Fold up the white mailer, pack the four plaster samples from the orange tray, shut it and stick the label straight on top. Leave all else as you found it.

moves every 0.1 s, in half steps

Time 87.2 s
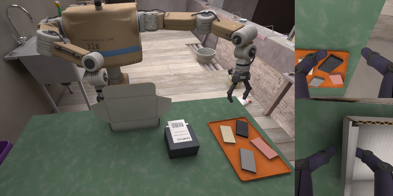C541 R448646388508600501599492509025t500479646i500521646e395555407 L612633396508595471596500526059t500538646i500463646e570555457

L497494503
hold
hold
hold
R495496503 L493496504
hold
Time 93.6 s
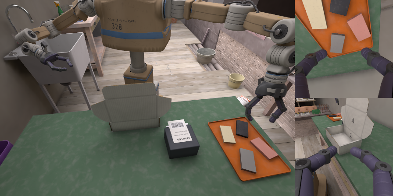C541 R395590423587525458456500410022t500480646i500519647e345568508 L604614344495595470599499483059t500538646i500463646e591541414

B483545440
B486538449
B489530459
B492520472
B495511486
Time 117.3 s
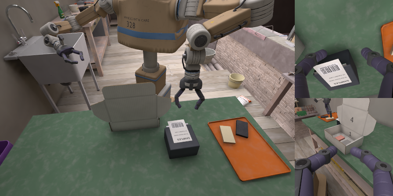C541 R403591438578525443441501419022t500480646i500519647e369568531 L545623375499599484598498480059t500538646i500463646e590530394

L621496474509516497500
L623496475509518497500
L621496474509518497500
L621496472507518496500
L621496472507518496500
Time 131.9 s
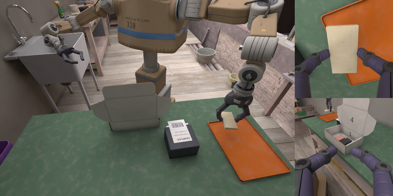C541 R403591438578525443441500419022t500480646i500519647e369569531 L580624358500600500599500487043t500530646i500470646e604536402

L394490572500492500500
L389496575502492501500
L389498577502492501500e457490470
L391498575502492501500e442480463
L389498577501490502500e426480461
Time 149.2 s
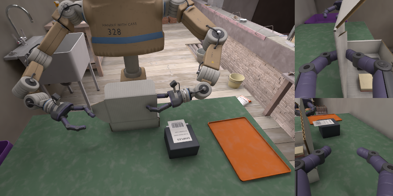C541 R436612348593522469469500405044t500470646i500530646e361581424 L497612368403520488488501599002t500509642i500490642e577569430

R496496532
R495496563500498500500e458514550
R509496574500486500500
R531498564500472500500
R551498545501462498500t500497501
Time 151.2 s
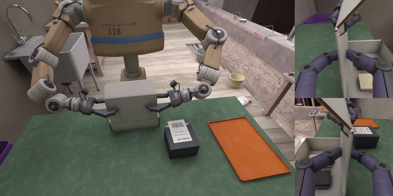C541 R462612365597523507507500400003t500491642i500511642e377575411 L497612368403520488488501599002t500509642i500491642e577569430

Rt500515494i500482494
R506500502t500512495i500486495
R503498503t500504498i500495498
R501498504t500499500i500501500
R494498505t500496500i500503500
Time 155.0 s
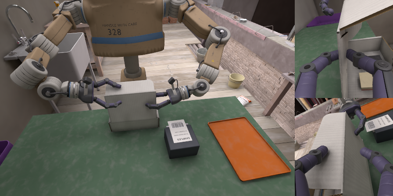C541 R466596370589538526510540409056t500464646i500536646e387560402 L496612371403520486488514598002t500510642i500491643e581569433

R490522547465502498500e421588553 L494512525470500495500e513500512
R492530554459500496500e421572559 L495514530462498495500e515506519
R492536560456498495500e422558562 L496518534456498495500
R493536558456498493500t500502500i500497500e435548562 L496520532454500494500
R493534558456498493500t500511498i500484497 L498522529454500494500t500480490i500527484
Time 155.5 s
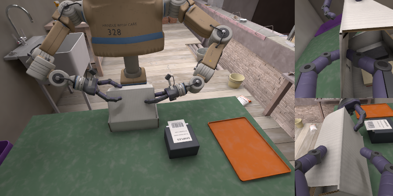C541 R464604383590543511510505401057t500462646i500536646e367579417 L495615379404518479490546588002t500510643i500491643e586570438

R494532555458498493500t500522495i500471492 L497520524457498495500
R495528544464500495500t500530490i500461484 L499518523465498498500
R497522530474500496500t500496501i500510503 L500514519473500498500t500489495i500517492
R500512519484498497500t500488503i500518505 L503506511484500499500t500499499i500502499
R501506511t500483505i500524506 L504500507492500500500t500502500i500498500
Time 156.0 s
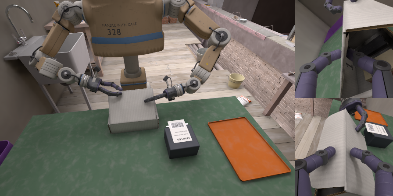C541 R463610391591541500510477403034t500474645i500524645e359586429 L494620384404514474491569571004t500511644i500490644e587574442

R502502507496500499500t500488503i500510502 L506500506t500503499i500496500
R502502507t500492502i500501500 L515498507t500509500i500490501
R504502507498500499500t500495500i500497499 L531496507t500512501i500488502
R505502506496500499500 L550496507502500501500t500512501i500489502
R503502505t500499500 L572494505506500502500t500509501i500493502
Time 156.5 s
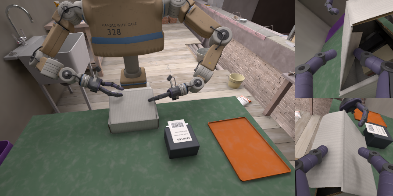C541 R463611392591541498510474404053t500463647i500532647e359586431 L501620385404514474491570571031t500526645i500479645e590572445

R500502506496500499500 L587490502512500502500i500496501
R500504508492500498500t500501500 L599484497520500502500t500499501
R501508511490500499500t500502499 L581482475511508491500t500509500i500486500
R499510510490500499500t500503499 L534486435481526467500i500486500
R498510508490500499500 L491490405454542446500
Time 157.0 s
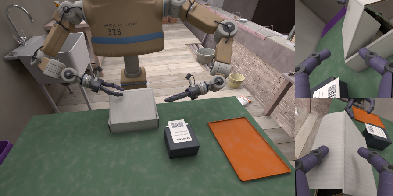C541 R463613394591540496510468406050t500465646i500532647e357588433 L520618379405523482502568574054t500537646i500466646e593564443

R496508505490500497500t500502500 L468492400443550439500t500503500
R498508508490500499500 L449498415438552441500
R499508510490500499500t500503500 L420512446441552448500
R499508510492500500500t500503500 L398526477446548456500
L389532495452544464500
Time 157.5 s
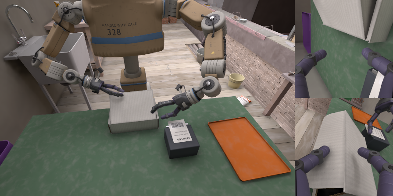C541 R463616396592539493510461409048t500467646i500532647e356589437 L505621361421561500560578520061t500539646i500462646e566550418

Rt500502500 L386534505455544469500
L386536509457544470500
L407528509465536477500e412502486
L450514506481518488500e453510496
L488502505
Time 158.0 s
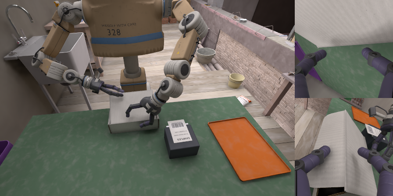C541 R462616396592538493510460409047t500468646i500532647e356590437 L481630362436577501574562474061t500539646i500462646e545548413

Rt500501499
hold
hold
Rt500501500
L503498505
L505498506
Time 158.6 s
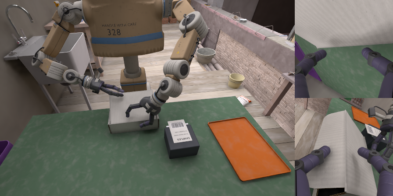C541 R462616396592539493510460409047t500468646i500532647e356590437 L481630363436577501574562474061t500539646i500462646e545548413

hold
hold
hold
R499496496496498499500 L491502510
R497496491 L482508518500498500500
R498498487500498500500 L485506516
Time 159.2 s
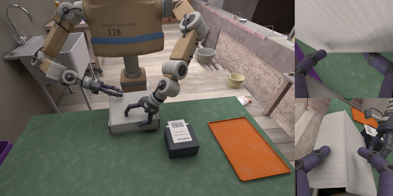C541 R462616394592538493510459409048t500468646i500532647e356589436 L479631364436577500574562475061t500540646i500462646e546548413

R501502484504500501500 L496500511
R504506480504500501500t500501500 L499498510500500500500
R504510480
R504514480498500501500
R503514482494500500500t500504500
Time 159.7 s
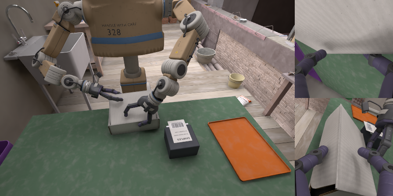C541 R462619390592539495512461409051t500464646i500532647e359589433 L479631365436577499575561474063t500541646i500462646e546548413

R503512490490502499500 Lt500498500
R502510499488502498500t500507499
R502506501490502499500
Rt500508499 Lt500497501
hold
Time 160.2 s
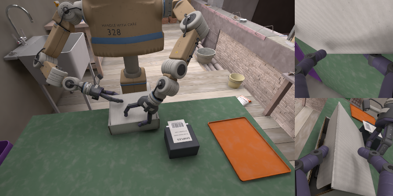C541 R462621389592537493511455411049t500466646i500532647e359590435 L479631365436577499575561474062t500541646i500462646e546548413

Rt500508499
Lt500497500
R501500498498500501500
R500508500488496498500
R497516503480494498500 Lt500497499
R496522505476496497500
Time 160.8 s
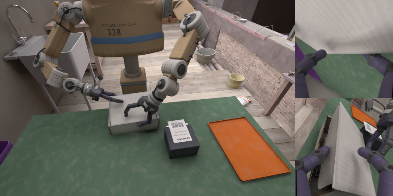C541 R462623390593536493513450414047t500468646i500532647e359591435 L479631364436577499575561474062t500540646i500462646e546547413

R498522508476498497500
R500520513
R499518516500502500500 Lt500496500
R497512516524502503500t500502500
R500510515544502507500
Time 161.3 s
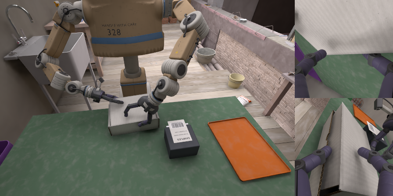C541 R461628393593536492513447416044t500471646i500532647e358592439 L479631365436577499575561474062t500540646i500462646e546548413

R500510513556502509500t500499500
R500514513558500509500 L503496503
R501518511550500507500t500496500 L519484493500496500500
R501520509534500504500 L543470484501490502500t500493500i500505501
R500518506518500503500i500498500 L577456494510478516500t500496500
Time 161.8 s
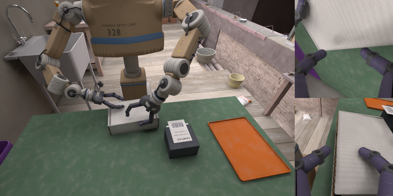C541 R460633396591541509514489402048t500469646i500534647e363591432 L483629363436577498575562477057t500536646i500462646e549546413

R501512504 L605450511518468529500t500499500i500501500
R503510505i500498500 L621448522523462534500t500494499i500509498
R501512504i500498500 L614450523521464534500t500501500i500502500e621506562
L573466514514476523500t500501500e572502545
Ri500497501 L527486506
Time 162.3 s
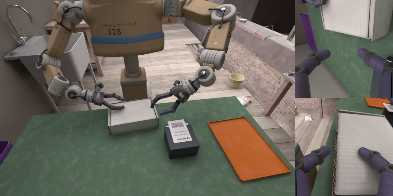C541 R461633396591541509514490402048t500468646i500533646e364591432 L508617366421560488559580508048t500533646i500468646e579545425

hold
hold
hold
Ri500498501
R496488505505498506500 L505496512496484505500t500488500i500512500
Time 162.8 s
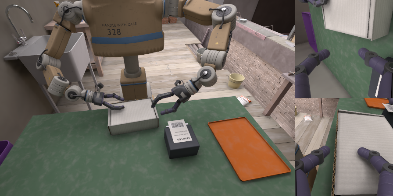C541 R460633395591540509514490402048t500468646i500532646e364591432 L508617366420559487559581509049t500533646i500468647e579546425

R489444501506496508500 L511494526490458514500
R474418482503502518500t500504500i500494500 L519488539484436518500t500489500i500511500
R452432460502512534500i500494500 L520482544481430521500t500494498i500511497
R431454437502522547500t500504500i500494499 L518482545478428523500t500498500i500503500
R426470429503526553500t500504500e494424444 L515484540479430521500t500492498i500513496e526562560
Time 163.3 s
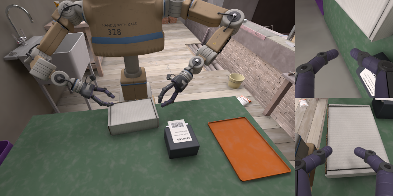C541 R449620386577563502506496400036t500472646i500525647e359581425 L513613374434541437535591523020t500519645i500483646e598555446

R431478433501524551500t500504501i500497500e499416443 L515486538481428521500t500502501i500499501e500580542
R444482445502520542500t500502500i500496500e505420449 L514486538480428523500t500502501i500497501e469612526
R459486462501514530500t500510497i500484495e507440464 L513488540480428523500e432652523
R479492485500506515500t500501500i500500501 L513490540480428523500e391680542
R494496498499502504500t500499501i500504501 L517498532486440517500e390654552
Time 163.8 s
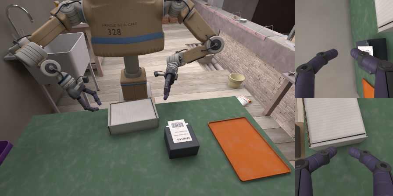C541 R438618375557582494494497400022t500479645i500517646e359565415 L517610382478520405501598520021t500520646i500482646e587585455

L514502521494464506500
R501498502
L500498500
hold
hold
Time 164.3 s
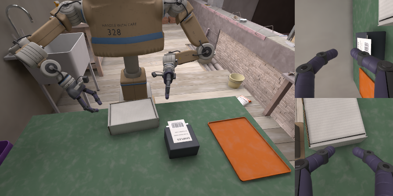C541 R438618375558582494494497400030t500477646i500523647e359565415 L519610384487518402498598518021t500520646i500482646e579596460

hold
R503498503 L498496501
hold
hold
hold
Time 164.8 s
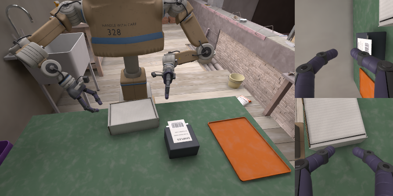C541 R438618375558582494494497400030t500477646i500523647e359565415 L519610383487518402498598518021t500520646i500482646e578596460

L507520490e508498509
L516546474e511498518
L527570460e510498514
L531584453500500500500e502498499
L531578455
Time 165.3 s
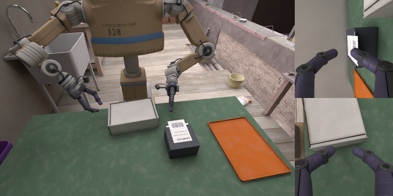C541 R438618375558582494494497400030t500477646i500523647e359565415 L524625374488517402499599517021t500520646i500482646e580596462

L523556465
L512532481
L503510497
hold
hold
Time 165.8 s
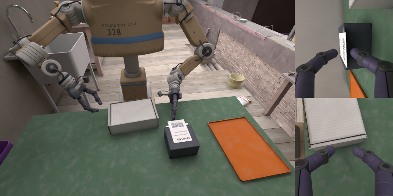C541 R438618375558582494494497400030t500477646i500523647e359565415 L526632371488517402498598518021t500520646i500482646e578596461

L505504483
L509510465t500495500i500505500
L507508462
L504502474t500495500i500505500
L502498486t500495500i500505500
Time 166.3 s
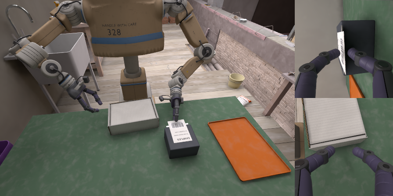C541 R438618375558582494494497400030t500477646i500523647e359565415 L528634363487517402498598517011t500514646i500486647e577596458

L502498494t500495500i500505500
Lt500495500i500505500
Lt500495500i500505500
L500496500t500495500i500505500
L501496498t500499499i500502499
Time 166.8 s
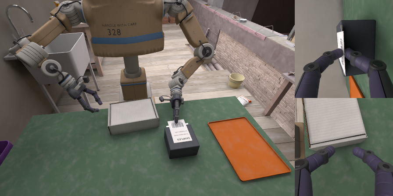C541 R438618375558582494494497400030t500477646i500523647e359565415 L528634363487517402499598518000t500507646i500492647e577596457

Lt500494497i500511495
L499496502t500488494i500519490
L497488510t500485492i500522488
L492476519
R501496504 L483448536t500485492i500522488e514490502
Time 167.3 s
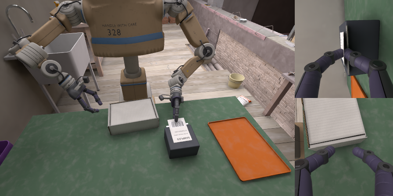C541 R438618375558582494494497400030t500477646i500523647e359565415 L527631364488518402498598518000t500506645i500494646e578596458

L471424554
L475420547
L479438535
L488466517
L496486507
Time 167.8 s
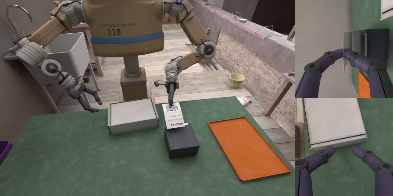C541 R438618375558581494494497400030t500477646i500523647e359565415 L522616373488518402499598518000t500505645i500494646e580594460

hold
hold
R529504509e516496488 L481496509498528501500
R559512514e532498478 L460498515498556501500
R574514517 L453502517500572500500
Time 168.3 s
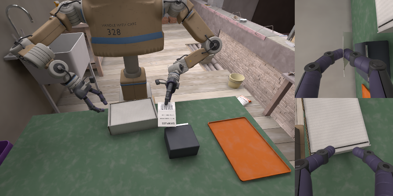C541 R446620376557582494494497400030t500476646i500523647e362565413 L516616374464516408503599516000t500505645i500494646e587588459

R569514515 L453504517502572499500
R541508510 L452502519502572499500
L449504518502576499500e513444458
L449502516504576499500e494456444
R498496501500498500500 L447502515504574499500e476468434
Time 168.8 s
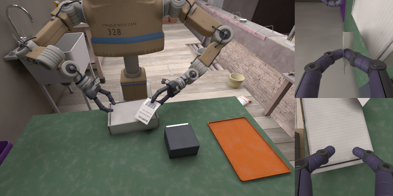C541 R453621378557582494494497400030t500476646i500523647e368567411 L501617379416517448512598512000t500505645i500494646e593574451

L447502515502572499500e458478424
L448500513500572500500e437484414
R499498504 L446500511502572501500
L448498511502566499500
L466494508501544498500
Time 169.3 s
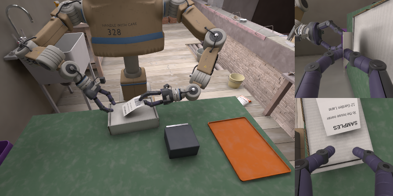C541 R453621378557582495495497400030t500476646i500523647e368567410 L488618383402517505517598504000t500505645i500494646e576570431

L488496507
hold
hold
L499496502
hold
